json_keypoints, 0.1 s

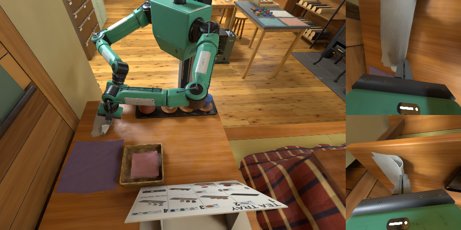R 616 27 47, 53 16 -84, -71 62 -33, 2. L 714 143 44, 24 -22 -95, -72 62 -33, 2. Base. Camera 837 745 725, -46 -45 -76, -72 69 2
{"right": {"points": [552.7, 7.9, 146.9, 623.6, 19.7, 50.2, 608.0, 33.4, 42.9]}, "left": {"points": [684.7, 168.6, 157.9, 705.8, 149.4, 40.8, 721.7, 135.7, 48.0]}, "base": [0.0, 0.0, 0.000]}

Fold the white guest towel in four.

{"right": {"points": [543.0, 16.8, 137.9, 613.4, 28.6, 40.7, 597.1, 42.8, 33.3]}, "left": {"points": [675.1, 177.7, 148.0, 695.4, 159.6, 30.6, 711.7, 145.5, 37.8]}}
